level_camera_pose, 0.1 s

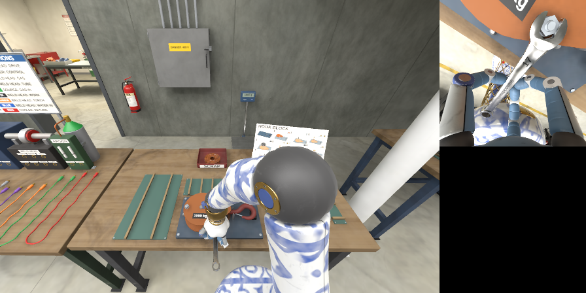R -13 679 298, -1 100 1, 100 1 8, 12, tips 0 -20 133, 5 9 133, -8 9 132. Base. Camera 745, 0 60 80, 100 0 0
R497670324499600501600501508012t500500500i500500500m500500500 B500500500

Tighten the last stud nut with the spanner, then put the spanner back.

R496670325499600501600501508000t500504498i495488493m507493494
